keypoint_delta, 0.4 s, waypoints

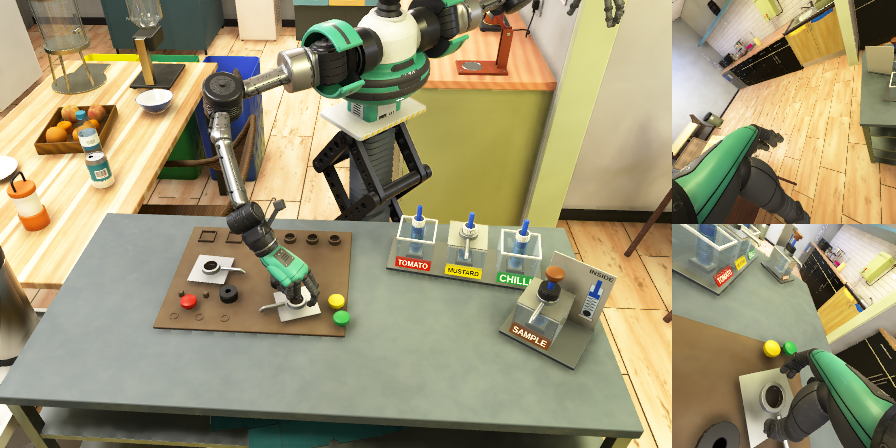R -104 935 882, 0 100 1, 88 0 -48, 68, tips 15 5 124, 24 88 126, 7 88 125, -10 41 66, -22 39 59. L 676 520 1492, 0 100 0, -65 0 76, 96, tips 15 12 123, 21 -106 124, 4 -106 125, -13 -107 122, -28 -104 102. Base. Camera 985, -1 64 77, 100 1 0

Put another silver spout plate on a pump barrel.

R501517502511499491485499505t500508500i500492500m499491500r500500500l500500500 L500500500 B500500500
